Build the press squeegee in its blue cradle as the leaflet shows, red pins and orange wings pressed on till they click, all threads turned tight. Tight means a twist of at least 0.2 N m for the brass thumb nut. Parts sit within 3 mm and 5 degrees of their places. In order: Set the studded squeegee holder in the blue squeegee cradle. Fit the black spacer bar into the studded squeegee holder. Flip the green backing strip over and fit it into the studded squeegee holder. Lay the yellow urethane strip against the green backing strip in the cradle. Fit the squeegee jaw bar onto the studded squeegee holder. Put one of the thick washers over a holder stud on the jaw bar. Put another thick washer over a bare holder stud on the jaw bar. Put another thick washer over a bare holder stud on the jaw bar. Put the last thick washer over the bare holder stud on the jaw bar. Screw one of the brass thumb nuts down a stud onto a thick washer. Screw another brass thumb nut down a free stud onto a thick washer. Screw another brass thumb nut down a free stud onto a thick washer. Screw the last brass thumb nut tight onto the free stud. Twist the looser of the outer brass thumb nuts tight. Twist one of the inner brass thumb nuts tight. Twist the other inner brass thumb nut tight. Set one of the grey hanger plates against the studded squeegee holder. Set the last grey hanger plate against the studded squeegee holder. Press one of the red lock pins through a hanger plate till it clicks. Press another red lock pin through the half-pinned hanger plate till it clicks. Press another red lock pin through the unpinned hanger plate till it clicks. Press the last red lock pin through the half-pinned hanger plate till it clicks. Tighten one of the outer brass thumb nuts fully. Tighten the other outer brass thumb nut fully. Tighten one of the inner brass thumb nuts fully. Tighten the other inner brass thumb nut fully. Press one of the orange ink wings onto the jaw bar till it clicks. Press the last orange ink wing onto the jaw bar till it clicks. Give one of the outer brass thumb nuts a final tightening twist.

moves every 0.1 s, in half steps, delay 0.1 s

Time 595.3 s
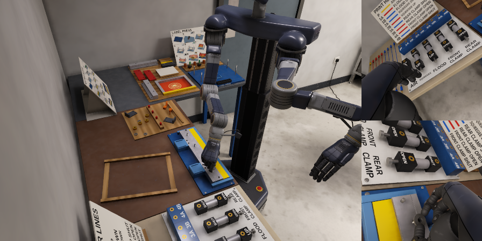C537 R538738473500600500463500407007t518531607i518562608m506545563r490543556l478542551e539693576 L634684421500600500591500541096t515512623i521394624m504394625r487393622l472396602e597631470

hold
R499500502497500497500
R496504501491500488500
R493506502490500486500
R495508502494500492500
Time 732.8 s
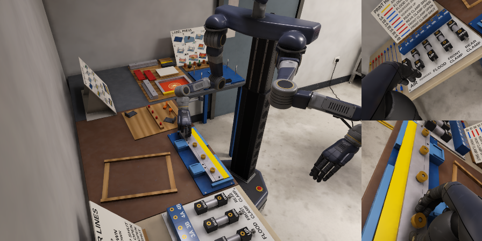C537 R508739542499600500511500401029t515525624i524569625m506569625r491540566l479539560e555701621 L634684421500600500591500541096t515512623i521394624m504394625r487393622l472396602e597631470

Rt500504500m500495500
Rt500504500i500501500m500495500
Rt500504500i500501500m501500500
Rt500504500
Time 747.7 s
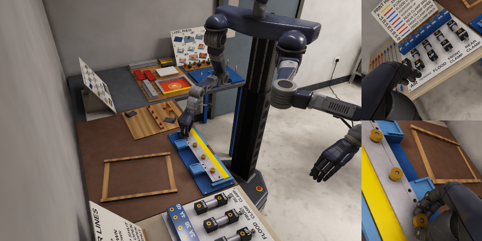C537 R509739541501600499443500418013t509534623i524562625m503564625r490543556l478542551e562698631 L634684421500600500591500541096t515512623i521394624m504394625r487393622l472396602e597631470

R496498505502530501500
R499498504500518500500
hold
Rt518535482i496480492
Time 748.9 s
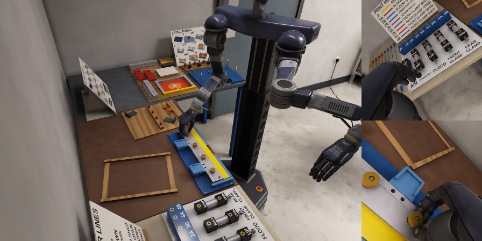C537 R508739543500600501413500451008t515535623i522565625m506552620r490543556l478542551e560699629 L633684422500600500591500541096t515512623i521394624m504394625r487393622l472396602e597631470

R506496489498516499500i498475489m500504503
Rt516532483i497476490m500500501
R504496489m500498498
R504496489498500499500
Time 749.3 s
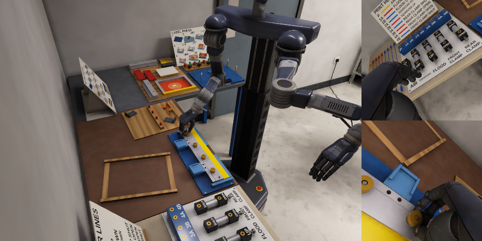C537 R508739543500600501408500460006t514536623i525565626m506550620r490543556l478542551e559699628 L633684422500600500591500541096t515512623i521394624m504394625r487393622l472396602e597631470

Ri496476490m500499499
Rm500501502
Rt513525489i497481493m500501501
R505496493t505509497i499493498
R503498499t500499500i501501500m500501499
R501498504500500500500t501498500i501502500m500502499
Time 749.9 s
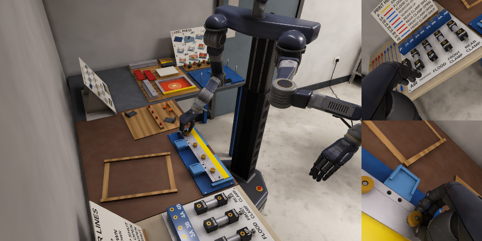C537 R508739543500600501408500460006t513536623i523565626m506548618r490543556l478542551e559699628 L633684422500600500591500541096t515512623i521394624m504394625r487393622l472396602e597631470

R501494504t501497500i500503500m500504500
R501490504t501496500i500504500m500505501
R501488504t502487500i500509499m501518505r500500503l501498502
R501488504t502488501i500505500m501518506r500499504l500498505
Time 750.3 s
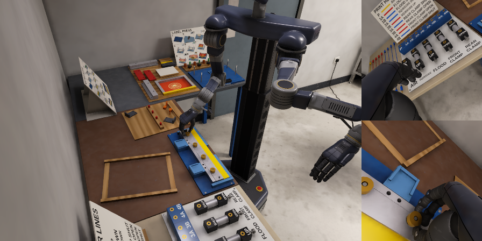C537 R508738543500600501408500460013t513532623i524569626m506551618r490543556l478542551e559699628 L634684421500600501591500542096t515512623i521394624m504394625r487393622l472396602e597631470

R501488504t501492501i500501500m501515505r500498507l500499504
R499490502m500507503r500499504l500499503
R499490502i500498500r500501503
R499492502t500501500m500502501r500500502l500500502
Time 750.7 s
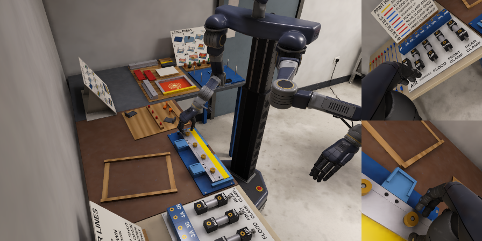C537 R508735544500600501408500460035t515521624i524573626m507570624r490541562l478540556e559699628 L634684421500600500591500542096t515512623i521394624m504394625r487393622l472396602e597631470

Rr500500502l501500502
hold
Rr500500502l501500502
Rt500501500i500499500m500499500r500499502l500500502
R501496503500492500500t500504500i500497500m500498500r500499501l500500501
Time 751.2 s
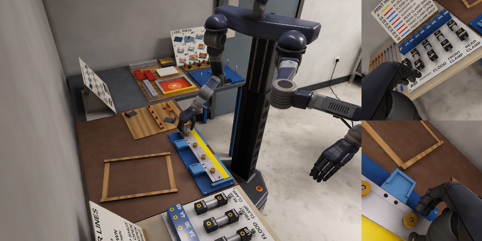C537 R508734544500600501408500460035t515522624i524572626m507572625r490541565l479539558e558699627 L634684421500600500591500541096t515512623i521394624m504394625r487393622l472396602e597631470

R499494502500480500500t500501500i500499500m500499500
R499494502500466500500
R501496503498454499500m500501500
R502496501498446499500
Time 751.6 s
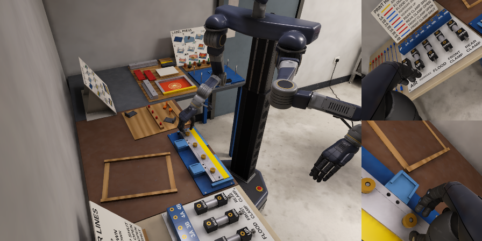C537 R508734543500600501415500447032t515524624i524571626m507570625r490540566l479539559e560699629 L634684421500600500591500541096t515512623i521394624m504394625r487393622l472396602e597631470

R500496500500440500500
R500496500500438500500
R498496499498438499500
R500498500498438499500
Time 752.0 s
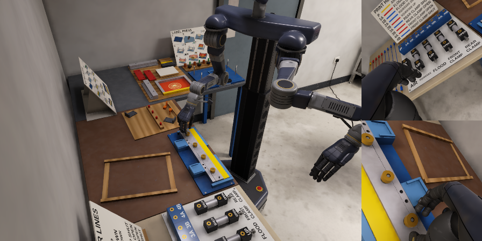C537 R508733543500600501446501416033t515523624i524571626m507571625r490540566l479539559e562698630 L634684421500600500591500541096t515512623i521394624m504394625r487393622l472396602e597631470

R503498499498438499500
R503500499500442500500
R500500500500448500500
R500502500500460500500
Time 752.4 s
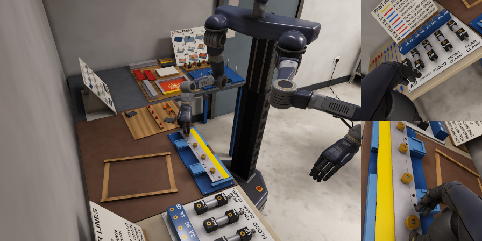C537 R509733542500600500488500401033t515523624i524571626m507571625r490540566l479539559e558700624 L634684421500600500591500541096t515512623i521394624m504394625r487393622l472396602e597631470

R500504500498474499500
R499504502498486499500
R501502504
hold
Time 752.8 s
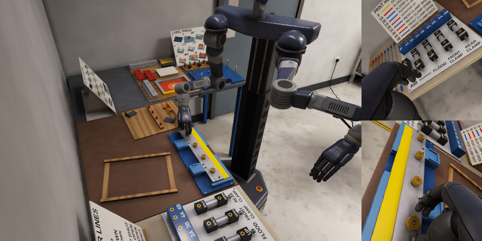C537 R509733542500600500510500400033t515523624i524571626m507571625r490540566l479539559e555701620 L634684421500600500591500541096t515512623i521394624m504394625r487393622l472396602e597631470

hold
R499510502
R499520502502500501500
R499522502
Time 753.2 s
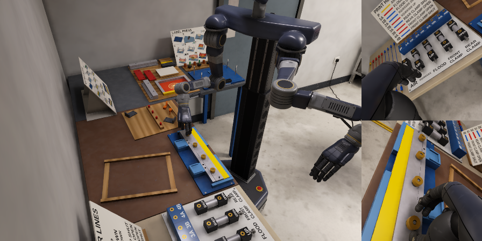C537 R509734542500600500511499401033t515523624i524571626m507571625r490540566l479539559e555701620 L634684421500600500591500542096t515512623i521394624m504394625r487393622l472396602e597631470

R499520502
R499512502500502500500
hold
hold
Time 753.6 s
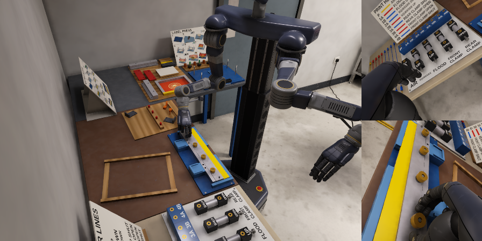C537 R508739542500600501510501401033t515523624i524571626m507571625r490540566l479539559e556701620 L634684421500600500591500541096t515512623i521394624m504394625r487393622l472396602e597631470

Rt500504500i500495500m500496500
Ri500494500m500495500
Rt500504500i500494500m500495500
Rt500504500i500494500m500495500
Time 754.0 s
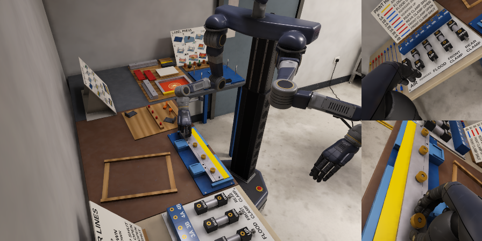C537 R508739542500600501510501401026t515526624i524566626m507567625r490540566l479539559e556701620 L634684421500600500591500541096t515512623i521394624m504394625r487393622l472396602e597631470

Ri500499500m500495500
Rt500504500m500495500
Rt500504500m500500499
Rt500505499i499494499m500496499
Rt502519493i498487496m499489495r500500498l500500498
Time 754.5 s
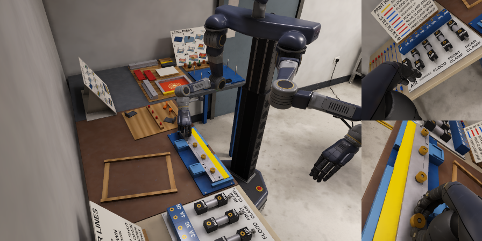C537 R508738542500600501510501401019t515530624i524565626m507564625r490540566l479539559e556701620 L634684421500600500591500541096t515512623i521394624m504394625r487393622l472396602e597631470

Rt504531486i497481493m499482492r500500497
R501500504500502500500t505534484i497479492m499481491l501500497
R501500504499514502500r500500497
R501498503500530500500r500500497l501501498
R501498504500536500500l501501498
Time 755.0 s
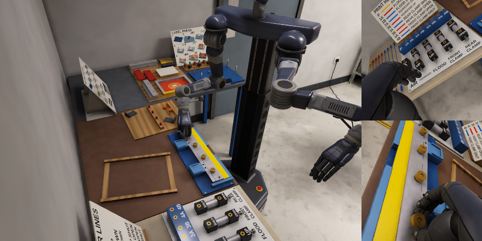C537 R508739541500600500506500400015t514532623i525563625m508562625r490540563l479539556e557701621 L634684421500600501591500541096t515512623i521394624m504394625r487393622l472396602e597631470

R501500504500536500500t508533484m497481491r500500497l500501498
R501500504500538500500
R501500504500538500500t512533484r500501497l500500498
R501498503500538500500
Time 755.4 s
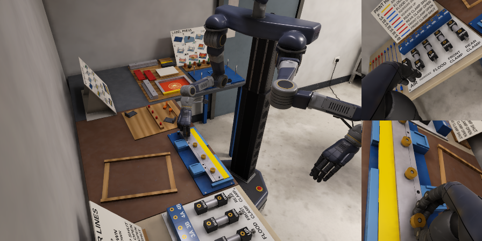C537 R508739542500600501478501402012t510534623i526562625m505561625r490540559l479540554e560699626 L634684421500600500591500542096t515512623i521394624m504394625r487393622l472396602e597631470

R499498502499536502500t514531485i494481492r500501498l500501498
R499498502499522502500
Rt516532485i494481492r499501499
hold
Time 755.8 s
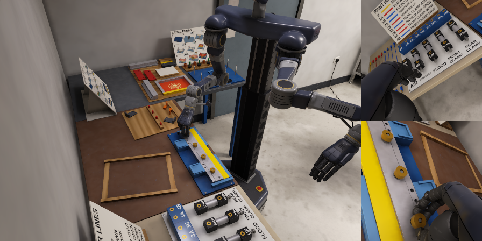C537 R509739542500600500457500410012t508534623i526561625m505561625r490541557l478541552e562698629 L634684421500600500591500541096t515512623i521394624m504394625r487393622l472396602e597631470

Rt517533484i495480492r499501499l500501499
R497498503500504500500
R497498503500516500500
R497498503500528500500
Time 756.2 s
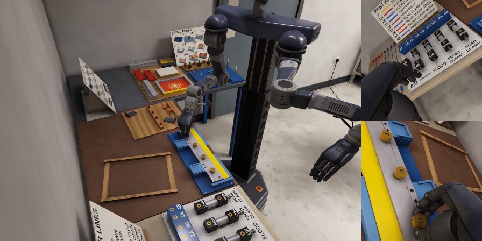C537 R509739542500600500456500410013t512533623i525561625m505561625r490542556l478542551e562698629 L634684421500600500591500541096t515512623i521394624m504394625r487393622l472396602e597631470

R497498503499532502500
R496498505499534502500
R496498505500534500500
R494498504500530500500t516534483m500480490r500501500
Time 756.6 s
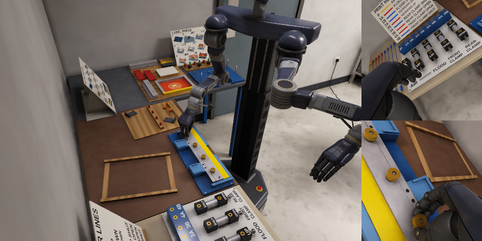C537 R509739541500600500439500421013t510533623i526560625m505563625r489542556l478542551e562698630 L634684421500600500591500542096t515512623i521394624m504394625r487393622l472396602e597631470

R494498504500520500500
R494498506t519534483
hold
Rt510532485i495484493m505484492
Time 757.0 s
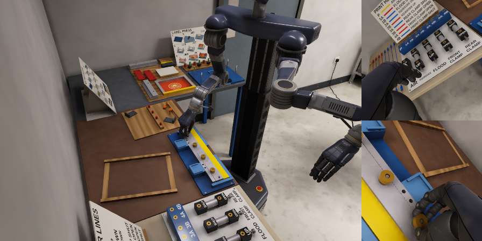C537 R509739541500600500429500430011t509534623i525559625m500561625r490543556l478542551e562698630 L634684421500600500591500541096t515512623i521394624m504394625r487393622l472396602e597631470

R499500502500500500500
hold
hold
Ri495484493m502480490
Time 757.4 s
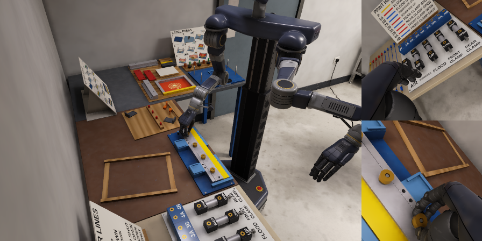C537 R509739541500600500429500430012t508535622i526560625m503563625r490543556l478542551e562698630 L634684421500600500591500541096t515512623i521394624m504394625r487393622l472396602e597631470

hold
R499500502500500500500
hold
Rt513532485i496486494
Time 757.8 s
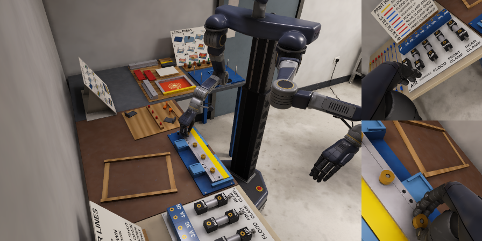C537 R509739541500600500429500429013t507534622i525559625m507564626r490543556l478542551e562698630 L634684421500600500591500541096t515512623i521394624m504394625r487393622l472396602e597631470

hold
Rt510525490i497489496m499483493
Rt503509498i499496499m499494498
Rt500499500i500501500m500501500
Rt500498500i500502500m500502500
Rt501497500i500504500m501503500
Rt501496500i500504500m501503500
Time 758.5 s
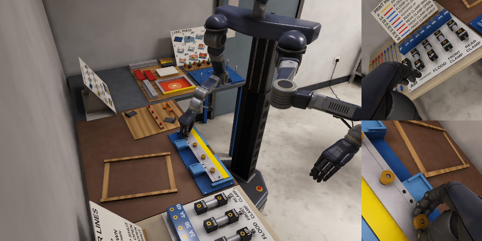C537 R509739541500600500429500429018t506531623i526562625m506567626r490543556l478542551e562698630 L634684421500600500591500541096t515512623i521394624m504394625r487393622l472396602e597631470

Rt505489501i500510500m500508499r500498503l500498503
Rt506491501i499509500m500505499r501497504l501497505
Rt506494501i498506500m499502499r500499505l500499503
Rm500499500r500500503l501499505
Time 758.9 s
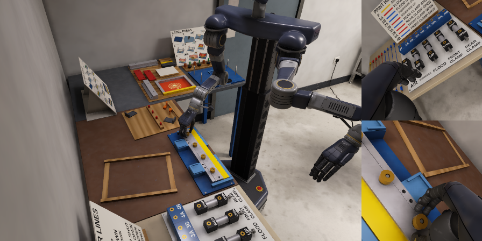C537 R509739541500600500429500430035t512522624i525571625m507573625r490540559l478540554e562698630 L634684421500600500591500541096t515512623i521394624m504394625r487393622l472396602e597631470

Rt502500500r500500502
Rt501500500r500500502l501499504
Rr500500502
Rr500500502
Rr500500502
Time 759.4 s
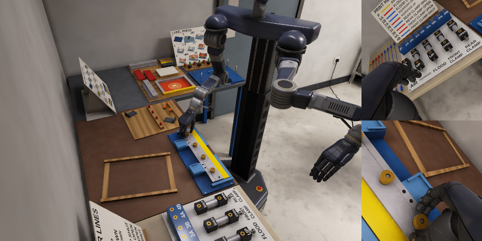C537 R509739541500600500429500430036t514521624i524572625m507572625r490541563l479539559e562698630 L634684421500600500591500541096t515512623i521394624m504394625r487393622l472396602e597631470

R501496504r500500502
R498480506502502501500
R496468501t501499500i500501500
R506472479500488500500t501508499i500497500m500496499
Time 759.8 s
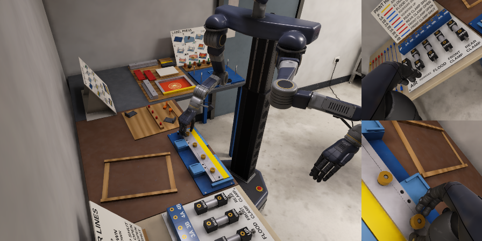C537 R509736541500600501428500430036t514521624i524572625m507572625r490541565l479539559e562698630 L634684421500600500591500541096t515512623i521394624m504394625r487393622l472396602e597631470

R521486454500470500500t501501500i500499500m500499500
R531492432500458500500t501513498i499494499m499494498r500500499l500500499
R536494417498450499500t500498501i500500501m500501501r500499501l500500501
R539496410498444499500t500497501i500501501
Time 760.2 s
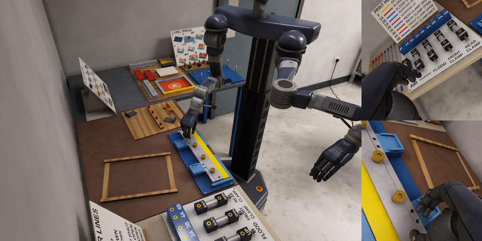C537 R513733532500600501443500418029t515526623i523570625m506569625r490541565l479539559e556700624 L634684421500600500591500541096t515512623i521394624m504394625r487393622l472396602e597631470

R539496408498442499500r500500501l500500501
R539494408498442499500
R542496407498442499500
R542496407498444499500
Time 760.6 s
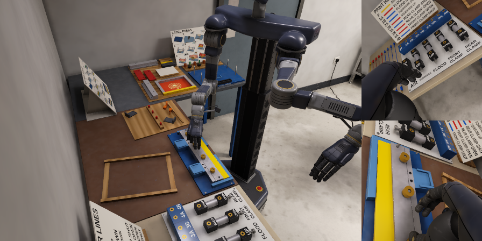C537 R523732508500600500489500401032t515523624i523571626m507570626r490540566l478539560e544702609 L634684421500600500591500541096t515512623i521394624m504394625r487393622l472396602e597631470

R539496408498444499500
R539498408498442499500
R539498410498444499500
R535498419498450499500
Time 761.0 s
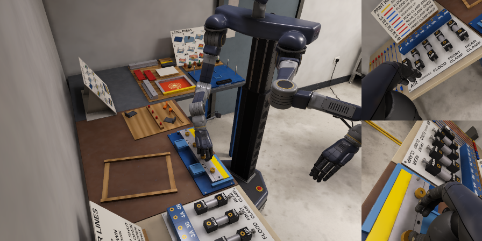C537 R532732487499600500532500405032t515523624i523571626m507570626r490540566l478539560e532697589 L634684421500600500591500541096t515512623i521394624m504394625r487393622l472396602e597631470

R531500432499458497500
R521504452499470497500
R514508473498482499500
R506506489
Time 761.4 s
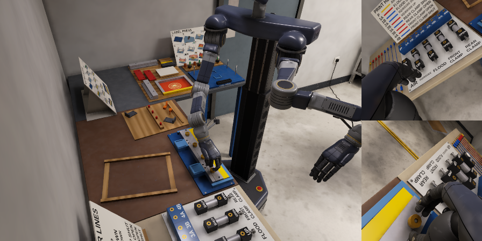C537 R537733474500600500557500418032t515523624i523571626m507571626r490540566l478539560e526687571 L634684421500600500591500541096t515512623i521394624m504394625r487393622l472396602e597631470

R502500501498498499500
R499498504
hold
R499500502
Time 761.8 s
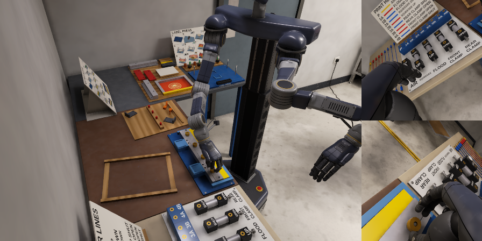C537 R538733473500600500559500419032t515523624i523571626m507571626r490540566l478539560e526685569 L634684421500600500591500541096t515512623i521394624m504394625r487393622l472396602e597631470

R497508501
R497518501
R497522501501502503500
R497520503
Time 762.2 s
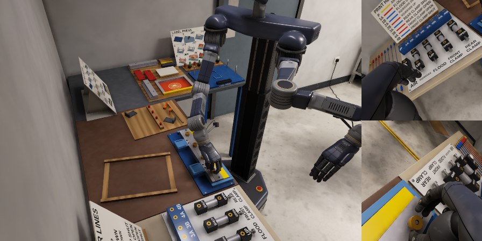C537 R537736472500600500559500419032t515523624i523571626m507571626r490540566l478539560e527685569 L634684421500600500591500541096t515512623i521394624m504394625r487393622l472396602e597631470

R497512503
hold
hold
Rt500505500i500495500m500495500
R501498503t500506500i500494500m500494500
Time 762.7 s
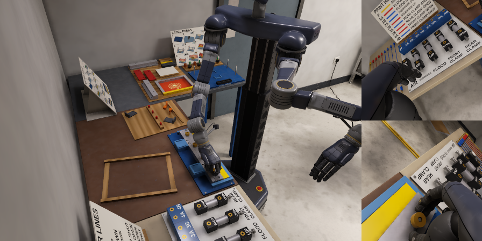C537 R537739472499600500558501419032t515523624i523571626m507571626r490540566l478539560e527685569 L634684421500600500591500541096t515512623i521394624m504394625r487393622l472396602e597631470

Rt500506500i500494500m500494500
Rt500505500i500498500m500494500
Rt500504500i500499499m500494499
Rt500504500m500499499
